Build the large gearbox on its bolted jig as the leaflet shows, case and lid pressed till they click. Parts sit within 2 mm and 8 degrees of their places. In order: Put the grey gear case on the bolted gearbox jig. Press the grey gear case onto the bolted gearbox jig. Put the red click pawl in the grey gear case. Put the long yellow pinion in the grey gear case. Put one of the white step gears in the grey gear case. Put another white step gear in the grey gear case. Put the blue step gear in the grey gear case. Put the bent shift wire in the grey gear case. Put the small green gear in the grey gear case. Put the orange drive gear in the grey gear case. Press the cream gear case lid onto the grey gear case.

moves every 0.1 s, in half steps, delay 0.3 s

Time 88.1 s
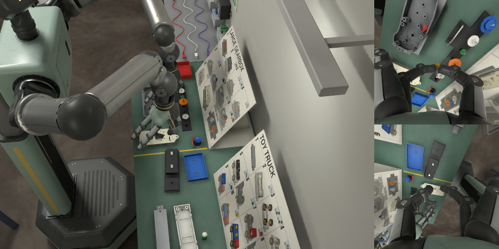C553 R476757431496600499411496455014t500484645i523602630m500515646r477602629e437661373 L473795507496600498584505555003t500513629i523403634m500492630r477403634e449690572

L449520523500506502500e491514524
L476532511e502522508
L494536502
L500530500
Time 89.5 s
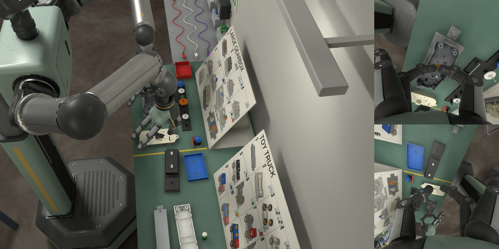C553 R476757431496600499411496455014t500484645i523602630m500515646r477602629e437661373 L454805516496600498588505547003t500513629i523403634m500492630r477403634e446695580

L498506500500500502500
L496510502500500504500
L496510502
L498506500
hold
L498502500
L498502500
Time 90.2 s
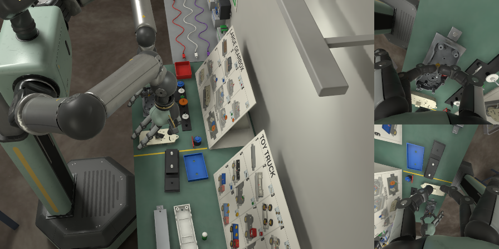C553 R476757431496600499411496455014t500484645i523602630m500515646r477602629e437661373 L454807516494600498588507547003t500513629i523403634m500492630r477403634e446697580

L498502500
hold
hold
hold
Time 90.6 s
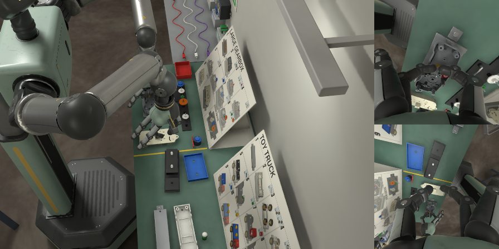C553 R476757431496600499411496455014t500484645i523602630m500515646r477602629e437661373 L454807516494600498588507547003t500513629i523403634m500492630r477403634e447697580

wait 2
L498500500
L498502500i500498498
Li500499499
Lt500501500i500499500m500499500
hold
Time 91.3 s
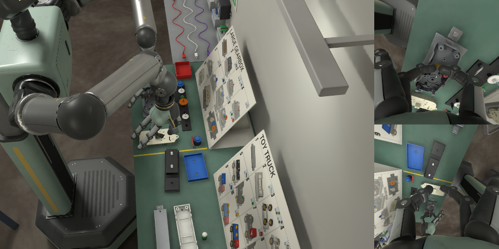C553 R476757431496600499411496455014t500484645i523602630m500515646r477602629e437661373 L454808516494600498588506547003t500513629i523404635m500492630r477403634e447697580

Lt500502500m500498500
Li500499500
Lt500505500i500502502m500495500
Lt500506501i500502501m500494501
Lt500507501i500501500m500494501
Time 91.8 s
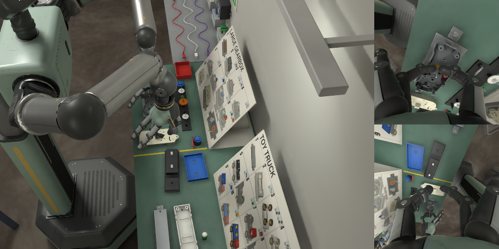C553 R476757431496600499411496455014t500484645i523602630m500515646r477602629e437661373 L454808516494600498588506547004t500513628i523403634m500492630r477403634e447698580

Lt500506501i500498499m500495501
Lt500505501
Lm500496502
hold
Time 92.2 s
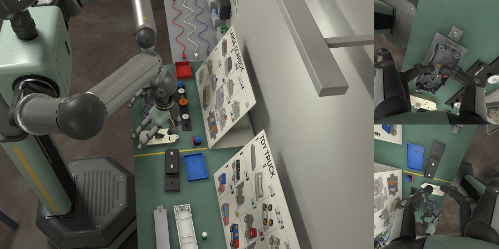C553 R476757431496600499411496455014t500484645i523602630m500515646r477602629e437661373 L454808516494600498588506547012t500517628i523407637m500488629r477403634e447698580

Li500499500
Lt500501502i500501501
Lt500499501i500494495r500494495
Li500495496m500500501r500495496
Lt500498500i500496497r500498498
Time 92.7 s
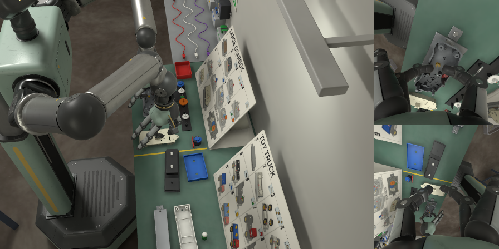C553 R476757431496600499411496455014t500484645i523602630m500515646r477602629e437661373 L454808516494600498588506547015t500520628i523403634m500487629r477403634e447697580

L496492500r500502502
L498480500i500501501
L502456502i500500499r500501501
L510442504500496500500i500498498m500499500r500498498
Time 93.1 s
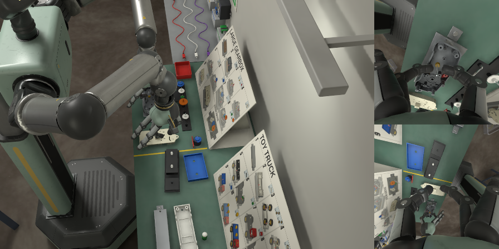C553 R476757431496600499411496455014t500484645i523602630m500515646r477602629e437661373 L454807516494600498588506547015t500519629i523399630m500487630r477400631e447697580

L542456513500486500500i500497497m500498500r500496497e488472506
L575480520500474500500e494488506
L591494523500470498500e502502498
L593500525500468498500e506506494
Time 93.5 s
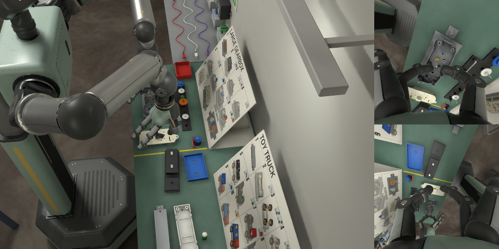C553 R476757431496600499411496455014t500484645i523602630m500515646r477602629e437661373 L456798516494600498587506549014t500518629i523401633m500486630r477400632e444691582

L591500525500470498500
L585502524500472498500
L565522518502478498500
L536540511502486498500
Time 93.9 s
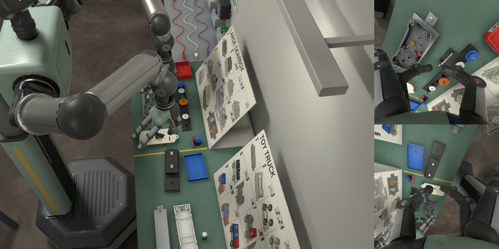C553 R476757431496600499411496455014t500484645i523602630m500515646r477602629e437661373 L476797522495600496573506568015t500518629i523401632m500485630r477397629e445692581

L514540504
L502526500
L498512500500500498500
hold
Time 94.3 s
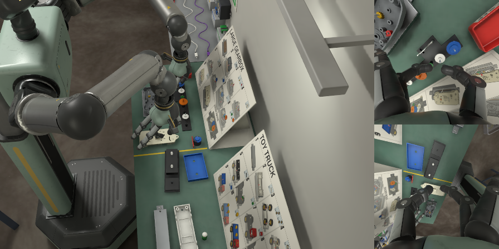C553 R476757431496600499411496455014t500484645i523602630m500515646r477602629e437661373 L489803525496600496563505578015t500518629i523401632m500485630r477397629e448697578

hold
hold
hold
hold
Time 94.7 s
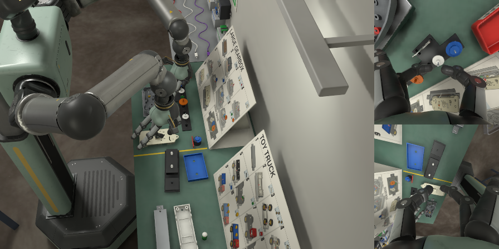C553 R476757431496600499411496455014t500484645i523602630m500515646r477602629e437661373 L489806525497600496563505578015t500518629i523401632m500485630r477397629e448698578

hold
L498508502
L498516502
L498518500
L498516500
hold
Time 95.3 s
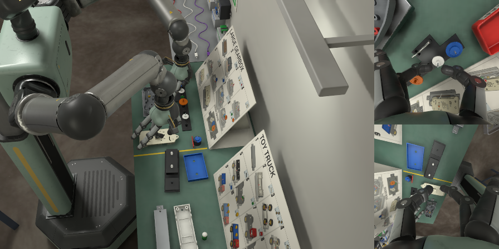C553 R476757431496600499411496455014t500484645i523602630m500515646r477602629e437661373 L489808525497600496563505578015t500518629i523401632m500485630r477397629e448700578

L498502500
hold
Lt500496500m500503500
Lt500495500m500505500
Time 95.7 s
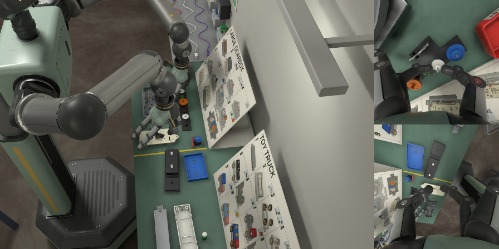C553 R476757431496600499411496455014t500484645i523602630m500515646r477602629e437661373 L489810525497600496563505578015t500518629i523401632m500485630r477397629e449701577

Lt500495500
Lt500496500m500505500
Lt500496500m500505500
Lt500502500m500505500
Lt500501499m500501499
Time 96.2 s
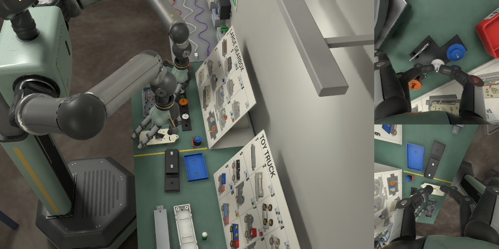C553 R476757431496600499411496455014t500484645i523602630m500515646r477602629e437661373 L489810525497600496563505578006t500513629i523401632m500490631r477397629e449701577

Lt500500499i500498498r500502502
Lt500498499i500499499m500501499r500503502
hold
Li500499499r500502502
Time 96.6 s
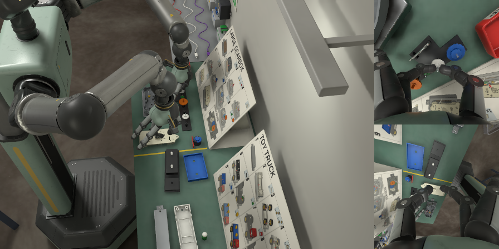C553 R476757431496600499411496455014t500484645i523602630m500515646r477602629e437661373 L489810525497600496563505578005t500514629i523401632m500492630r477397629e449701577

Lr500502502
hold
L498496502m500502499r500502501
L498488502
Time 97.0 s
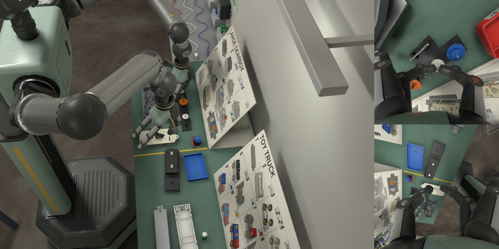C553 R476757431496600499411496455014t500484645i523602630m500515646r477602629e437661373 L489810525497600496563505578004t500513629i523403634m500492630r477400632e449701577

L498480500r500501500
L498476500e498480498
L498462500
L494440498500502500500m500501500
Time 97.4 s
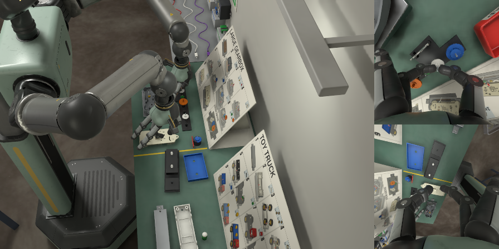C553 R476757431496600499411496455014t500484645i523602630m500515646r477602629e437661373 L489808525497600496563505578003t500513629i523403634m500492630r477403633e448700578

L472438497500514500500
L434454492500534500500
L404474487500548500500
L392490487500554500500e482482516
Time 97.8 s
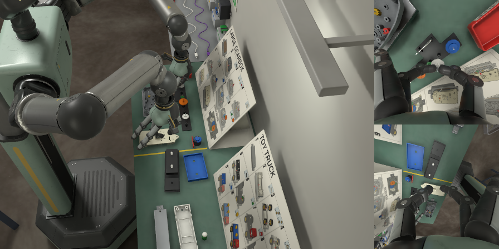C553 R476757431496600499411496455014t500484645i523602630m500515646r477602629e437661373 L487797525497600496566505575003t500513629i523403634m500492630r477403633e446693579

L394500487500554502500e488486510
L400504487500550502500e494494504
L426514490500538502500e502504498
L460530495500520500500
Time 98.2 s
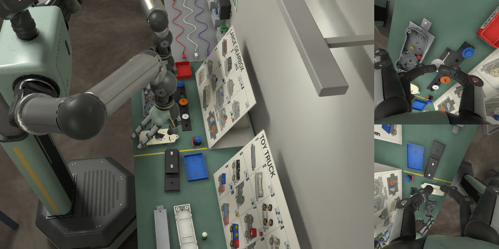C553 R476757431496600499411496455014t500484645i523602630m500515646r477602629e437661373 L465794522496600498589505544003t500513629i523403634m500492630r477403633e442688584

L486538498500506500500
L496534500
L498522500
hold
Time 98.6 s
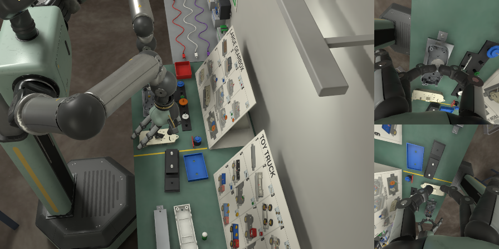C553 R476757431496600499411496455014t500484645i523602630m500515646r477602629e437661373 L455800521496600499596504528003t500513629i523403634m500492630r477403633e443691584

hold
hold
hold
hold
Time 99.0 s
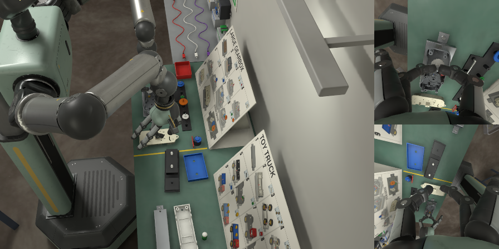C553 R476757431496600499411496455014t500484645i523602630m500515646r477602629e437661373 L455803521495600499596505528003t500513629i523403634m500492630r477403633e444693583

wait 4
L498504500502500502500
L500510500504500504500
L500508500
L500504500502500502500
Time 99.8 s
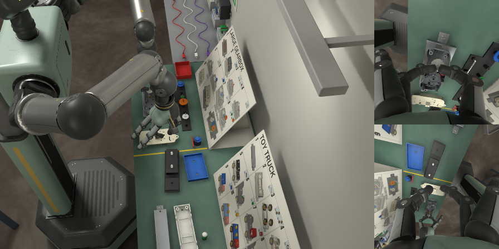C553 R476757431496600499411496455014t500484645i523602630m500515646r477602629e437661373 L455803521495600499596505528003t500513629i523403634m500492630r477403633e444693583

L498504500
hold
L498502500
hold
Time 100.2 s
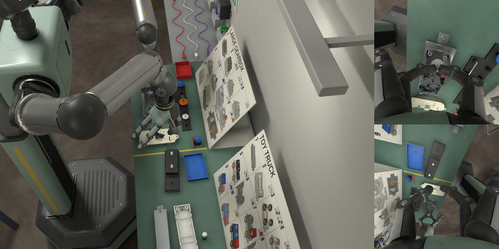C553 R476757431496600499411496455014t500484645i523602630m500515646r477602629e437661373 L455805520493600501596507528003t500513629i523403634m500492630r477403633e445694581

L498500502
Lt500499500
hold
hold
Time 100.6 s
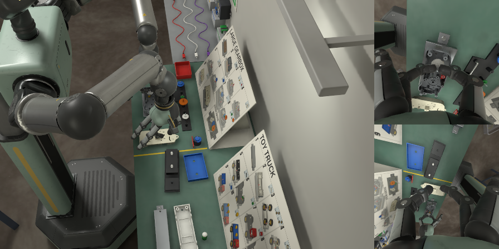C553 R476757431496600499411496455014t500484645i523602630m500515646r477602629e437661373 L455806520493600501596507528003t500513629i523403634m500492630r477403633e446694581

Lm500502499
hold
hold
L498502500
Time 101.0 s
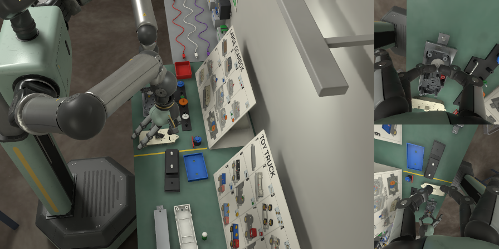C553 R476757431496600499411496455014t500484645i523602630m500515646r477602629e437661373 L455806521493600501596507528003t500513629i523403634m500492631r477403633e445694581

L498504500
L498506500
L498504500i500498498m500501499
L498502500i500499499
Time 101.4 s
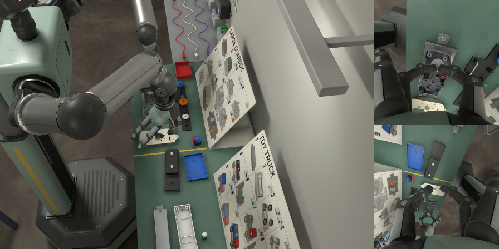C553 R476757431496600499411496455014t500484645i523602630m500515646r477602629e437661373 L455806521493600501596507528003t500513629i523403634m500492631r477403633e446695581

Lt500501500i500499500m500499500
hold
Lt500502500m500498500
Lt500503500i500497498m500495500r500498499
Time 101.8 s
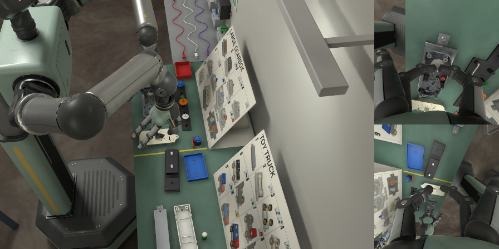C553 R476757431496600499411496455014t500484645i523602630m500515646r477602629e437661373 L455807520493600501596506528003t500513629i523405636m500492630r477403633e446695581

Lt500504500i500496496m500494500r500496497
Lt500502500i500495496r500496497
Lr500497497
hold
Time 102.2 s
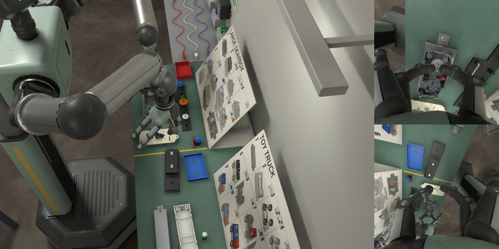C553 R476757431496600499411496455014t500484645i523602630m500515646r477602629e437661373 L455807520493600501596507528010t500515629i523402633m500488630r477401632e446695581

Li500499499r500498499
hold
hold
hold
L498488500
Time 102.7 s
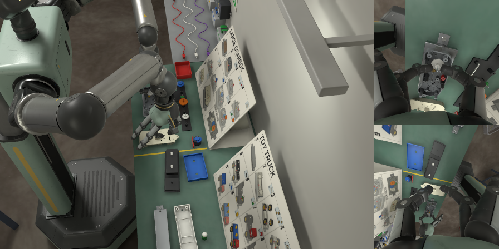C553 R476757431496600499411496455014t500484645i523602630m500515646r477602629e437661373 L455807520493600501596507528013t500516629i523398630m500486631r477397629e446695581

L500474500t500501500m500499500
L504456496500498500500
L514448486500492500500
L539462465498480498500e509478472
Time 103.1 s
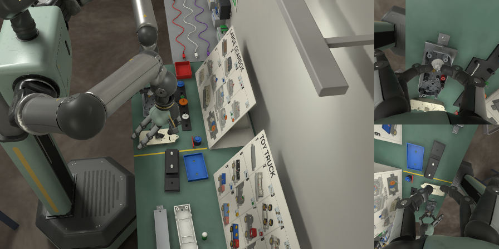C553 R476757431496600499411496455014t500484645i523602630m500515646r477602629e437661373 L455805520493600501596507528013t500516629i523399631m500486631r477397629e445694581

L563488446498470498500
L574498438500466498500
L574500436500464500500
L572498438498464498500
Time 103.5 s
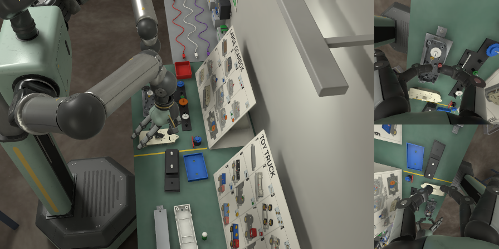C553 R476757431496600499411496455014t500484645i523602630m500515646r477602629e437661373 L461797515494600500592506538015t500517629i523399631m500485631r477397629e447690576

L574498438498464498500
L572498438500466498500
L568502442500468496500
L551522457498476496500
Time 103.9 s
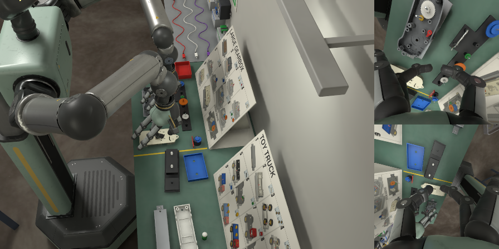C553 R476757431496600499411496455014t500484645i523602630m500515646r477602629e437661373 L478797501494600498579506561015t500517629i523399631m500485631r477397629e454693562

L531540473498484498500e513530460
L514540490500492498500
L502526500
L498514502
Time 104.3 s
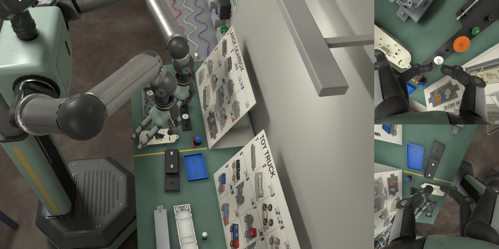C553 R476757430496600499411496455014t500484645i523602630m500515646r477602629e437661373 L491801490495600496565506576015t500517629i523399631m500485631r477397629e458699549

hold
hold
L496498502
hold
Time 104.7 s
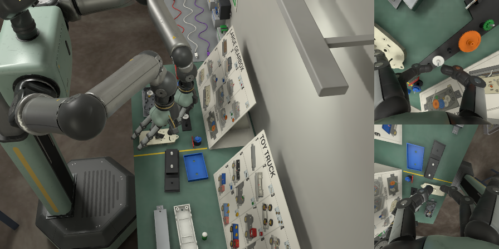C553 R476757431496600499411496455014t500484645i523602630m500515646r477602629e437661373 L493806489496600496563505578015t500517629i523399631m500485631r477397629e458701548

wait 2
L498508502
L498516502
L498518502
L498516502
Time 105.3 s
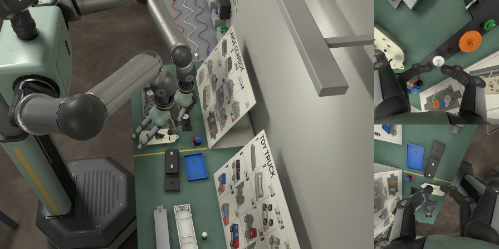C553 R476757431496600499411496455014t500484645i523602630m500515646r477602629e437661373 L493806489497600496563505578015t500517629i523399631m500485631r477397629e458701548

hold
hold
L498498502t500498500m500502500
Lt500495500m500505500
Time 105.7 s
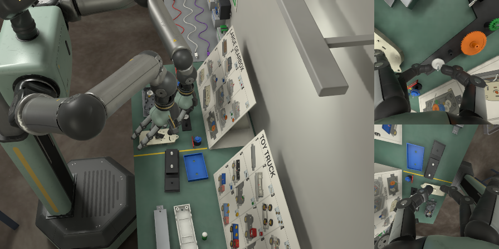C553 R476757431496600499411496455014t500484645i523602630m500515646r477602629e437661373 L493810489496600496563505577015t500517629i523399631m500485631r477397629e459704548

Lt500495500
Lt500495500m500505500
Lt500496500m500505500
Lt500502500m500505500
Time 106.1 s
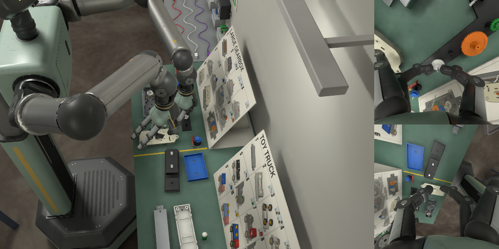C553 R476757431496600499411496455014t500484645i523602630m500515646r477602629e437661373 L493810489497600496563505578008t500514629i523399631m500488631r477397629e459704548

Lt500501500m500501500
Lt500500499i500499499m500501499r500501501
Lt500498499i500501500m500501499r500502502
hold
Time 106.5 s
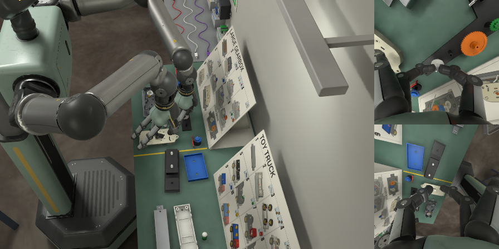C553 R476757431496600499411496455014t500484645i523602630m500515646r477602629e437661373 L493810489497600496563505578004t500514629i523399631m500492631r477397629e459704548

Lr500502502
Li500498498
hold
hold
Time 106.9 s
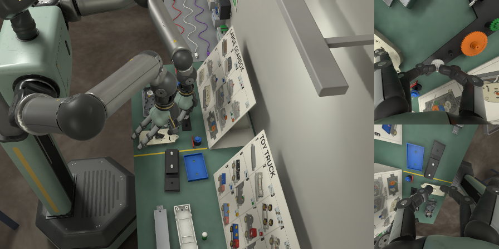C553 R476757431496600499411496455014t500484645i523602630m500515646r477602629e437661373 L493810489496600496563505578004t500513629i523404635m500492631r477399631e459704548

L498492500
L498486500
L498478502
L496470502
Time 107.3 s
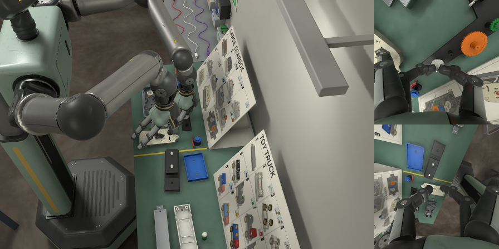C553 R476757431496600499411496455014t500484645i523602630m500515646r477602629e437661373 L493809489496600496563505578003t500513629i523405635m500492631r477400632e459703548

L496454502
L490440506500498500500
L467444529500490500500
L437462552500482500500e478474575
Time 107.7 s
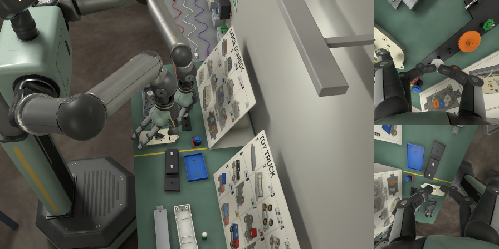C553 R476757431496600499411496455014t500484645i523602630m500515646r477602629e437661373 L493803489497600496563505577003t500512629i523405635m500492631r477400632e458700549

L422480566500476500500e472484587
L420492566500474500500
L416500568500474502500
L418502566500476502500
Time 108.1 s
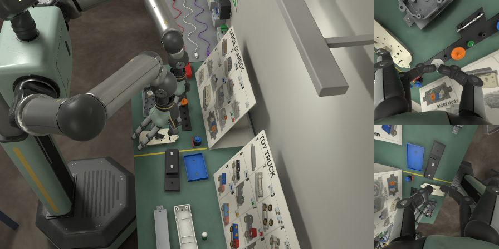C553 R476757431496600499411496455014t500484645i523602630m500515646r477602629e437661373 L482794498498600496553505585003t500512629i523405635m500492631r477400632e453694563

L422502562500478502500
L431506554500480500500
L457514533500488500500
L482520514500494502500
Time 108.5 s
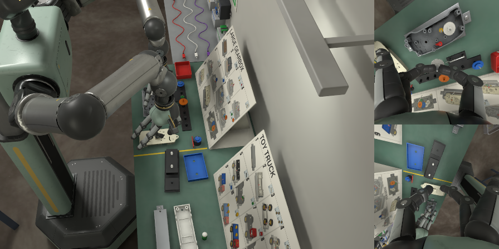C553 R476757431496600499411496455014t500484645i523602630m500515646r477602629e437661373 L464795513498600495537505593003t500512629i523405635m500492631r477400632e445695581

L496516502e504504496
hold
hold
hold
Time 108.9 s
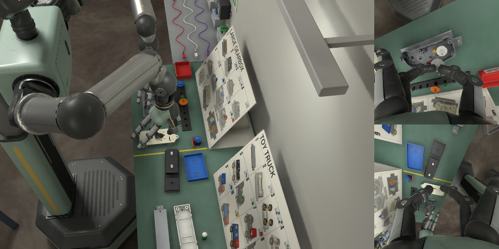C553 R476757431496600499411496455014t500484645i523602630m500515646r477602629e437661373 L459798517498600495530505595003t500512629i523405635m500492631r477400632e443697586

hold
hold
hold
hold
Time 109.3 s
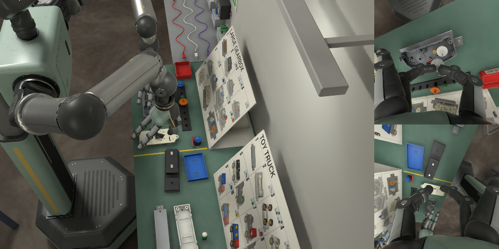C553 R476757431496600499411496455014t500484645i523602630m500515646r477602629e437661373 L459798517498600495531505595003t500512629i523405635m500492631r477400632e443697586

hold
L498506502502500502500
L498516500502500504500
L498524500
L500526500
L498518500
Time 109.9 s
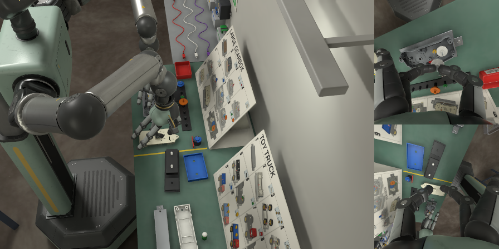C553 R476757431496600499411496455014t500484645i523602630m500515646r477602629e437661373 L459799517497600496531505595003t500512629i523405635m500492631r477400632e444698585

L498506500
L498502500
L498502500
L498502500
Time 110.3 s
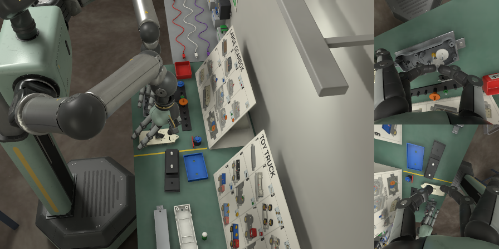C553 R476757431496600499411496455014t500484645i523602630m500515646r477602629e437661373 L459804517496600496531505595003t500512629i523405635m500492631r477400632e445701584

L498502502
hold
hold
hold
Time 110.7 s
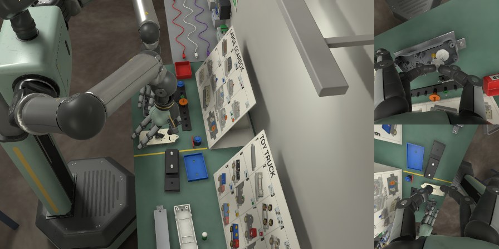C553 R476757431496600499411496455014t500484645i523602630m500515646r477602629e437661373 L459804517496600496531505595003t500512629i523405635m500492631r477400632e445701584

hold
hold
L498504500
L498508500i500497497
